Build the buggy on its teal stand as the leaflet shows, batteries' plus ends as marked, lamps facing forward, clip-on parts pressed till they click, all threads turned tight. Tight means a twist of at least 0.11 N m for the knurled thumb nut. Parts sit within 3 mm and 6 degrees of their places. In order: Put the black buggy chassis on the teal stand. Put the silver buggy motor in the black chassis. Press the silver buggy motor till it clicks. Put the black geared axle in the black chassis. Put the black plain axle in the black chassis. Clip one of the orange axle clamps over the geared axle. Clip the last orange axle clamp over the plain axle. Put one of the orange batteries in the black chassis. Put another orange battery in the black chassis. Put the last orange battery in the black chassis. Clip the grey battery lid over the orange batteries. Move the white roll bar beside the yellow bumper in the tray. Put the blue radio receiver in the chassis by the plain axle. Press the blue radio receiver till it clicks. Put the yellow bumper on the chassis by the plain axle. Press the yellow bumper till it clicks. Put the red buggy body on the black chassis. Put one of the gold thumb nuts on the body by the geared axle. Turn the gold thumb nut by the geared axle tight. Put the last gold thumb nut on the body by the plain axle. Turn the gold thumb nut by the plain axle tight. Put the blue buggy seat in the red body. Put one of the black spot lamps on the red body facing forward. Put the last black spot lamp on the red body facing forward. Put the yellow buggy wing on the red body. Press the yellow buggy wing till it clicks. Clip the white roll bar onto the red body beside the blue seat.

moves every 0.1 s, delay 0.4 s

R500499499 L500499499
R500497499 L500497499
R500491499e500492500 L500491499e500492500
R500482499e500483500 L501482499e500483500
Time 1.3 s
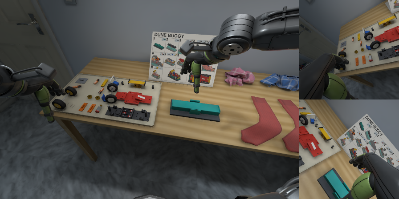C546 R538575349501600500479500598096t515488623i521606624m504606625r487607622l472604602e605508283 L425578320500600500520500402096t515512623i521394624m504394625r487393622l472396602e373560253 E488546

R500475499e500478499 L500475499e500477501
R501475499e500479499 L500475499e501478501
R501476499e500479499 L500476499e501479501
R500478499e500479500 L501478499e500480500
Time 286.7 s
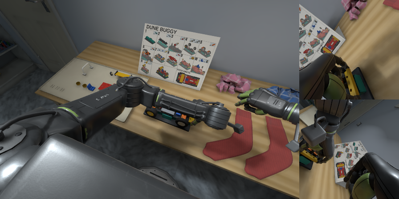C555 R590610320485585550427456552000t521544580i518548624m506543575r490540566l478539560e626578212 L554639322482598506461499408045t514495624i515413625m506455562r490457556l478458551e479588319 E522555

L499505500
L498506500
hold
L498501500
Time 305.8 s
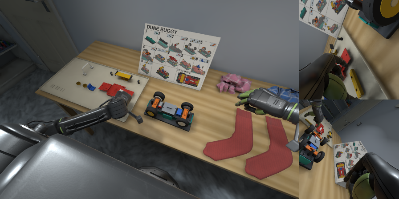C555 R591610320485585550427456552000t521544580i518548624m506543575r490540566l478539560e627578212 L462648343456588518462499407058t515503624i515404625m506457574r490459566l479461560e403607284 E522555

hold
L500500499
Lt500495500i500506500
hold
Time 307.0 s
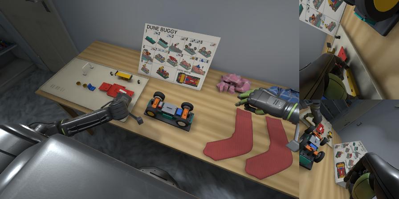C555 R591610321485585550427456552000t521544580i518548624m506543575r490540566l478539560e627578212 L462652344456588517463499407047t515497624i515413625m506457574r490459566l479461560e403608283 E522555

Lt501477499i502522498m500500497r500500497
L499496499m500500497r500500497l501499497
L499493499m500500497
L500488500m500500497r500500497l500500498
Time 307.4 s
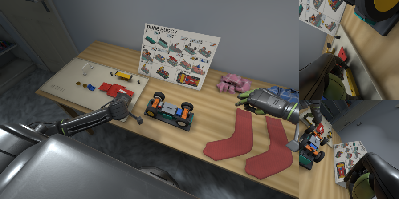C555 R591610321485585550427456552000t521544580i518548624m506543575r490540566l478539560e627578212 L462652344456588517463500407045t515495625i515414625m506457571r490459563l479461558e403608283 E522555

L500484500m500500497l500500498
L499479500m500500497r500499497l500500498
L499477499
L499484499m500499498l500499498
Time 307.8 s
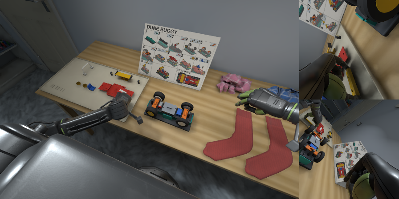C555 R591610320485585550427456552000t521544580i518548624m506543575r490540566l478539560e627578212 L462650343456588517463499407045t515495625i515414625m506456568r490459560l479460555e403607283 E522555

Lm500499498r499499498
hold
hold
L500499499r500499499l500499499e497493508
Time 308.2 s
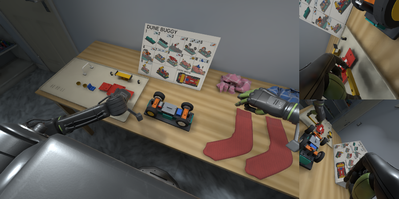C555 R591610320485585550427456552000t521544580i518548624m506543575r490540566l478539560e627578212 L462642344456588517463500407045t515495625i515414625m506456565r490459558l479460553e402606285 E522555

Le493483518
Le491476523
Le492475522
Le494475521
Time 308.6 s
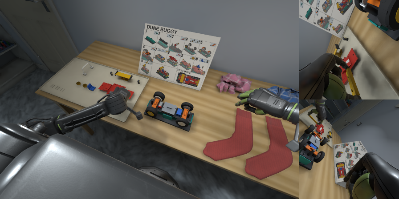C555 R591610320485585550427456552000t521544580i518548624m506543575r490540566l478539560e627578212 L462641344456588517463499407045t515495625i515414625m506455563r490458556l479459551e402605287 E522555

Le496476520
Le498478519
Le499479518
Le500480516
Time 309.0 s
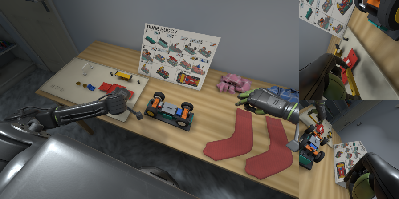C555 R591610320485585550427456552000t521544580i518548624m506543575r490540566l478539560e627578212 L462641344456588518463500407045t515495625i515414625m506455563r490457556l478458551e399595296 E522555

Le501481515
Le502481515
Le503481515
Lt502478499e503482513
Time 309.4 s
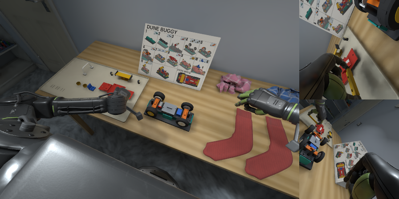C555 R591610320485585550427456552000t521544580i518548624m506543575r490540566l478539560e627578212 L462641343456588518462500407045t515495625i515414625m506455563r490457556l478458551e398586303 E522555

Le504482513
L499500499499499499500e505482513
Le506483512
L500499499e507483512
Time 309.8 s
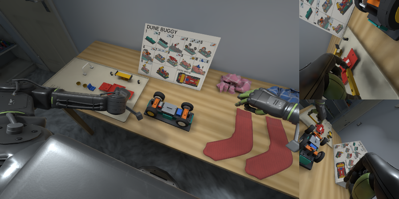C555 R591610320485585550427456552000t521544580i518548624m506543575r490540566l478539560e627578212 L462641344456588518462500407045t515495625i515414625m506455563r490457556l478458551e399578309 E522555

Le509482513
Le508482512
L501498499e511483512
L510493496e517488514
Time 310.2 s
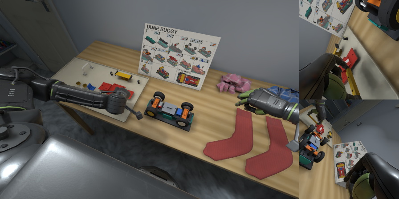C555 R591610320485585550427456552000t521544580i518548624m506543575r490540566l478539560e627578212 L462641343456588517463499407045t516495625i515414625m506455563r490457556l478458551e402570315 E522555

L522486494
L534481491
L542479490e543500522
L546479489500500501500e551498523
